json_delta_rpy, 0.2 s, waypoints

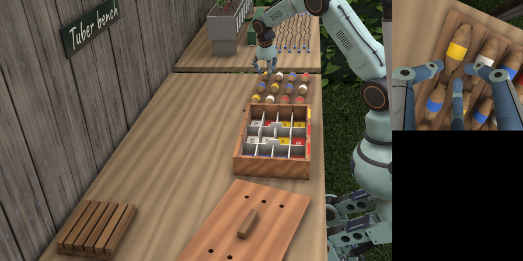R 460 -343 60, 2 -23 -97, -100 1 -2, 32, tips 0 -34 146, 18 11 147, -15 8 146. Base. Camera -30 1434 846, 38 -77 -50, -91 -40 -9

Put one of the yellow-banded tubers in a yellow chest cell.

{"arm": {"position": {"x": 0.1, "y": 0.9, "z": -8.0}, "rotation": {"roll": -0.5, "pitch": -0.5, "yaw": 0.0}, "index": {"index_x": -0.3, "index_y": -0.2, "index_z": 0.0}, "middle": {"middle_x": 0.1, "middle_y": -0.2, "middle_z": 0.0}}, "base": {"forward": 0.0, "left": 0.1, "turn_left": 0.0}}
